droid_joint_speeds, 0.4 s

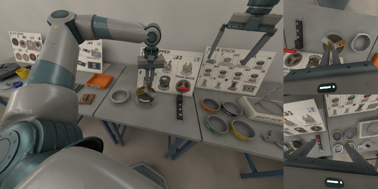R joints 120 14 -107 60 -60 97 -136, 703 -96 313, 0 0 -100, 0 -100 0, 128. L joints 113 45 -104 116 106 -85 -79, 529 218 153, -1 -1 -100, -54 84 0, 11. Torso joints 616. Base. Camera 126 41 521, 60 34 -72, 49 -87 0

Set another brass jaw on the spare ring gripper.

[0.00, 0.00, 0.00, 0.00, 0.00, 0.00, 0.00, 0.00, -0.10, 0.02, 0.03, -0.19, -0.07, -0.04, -0.63, 1.00, 0.000, 0.000, 0.000, 0.000]
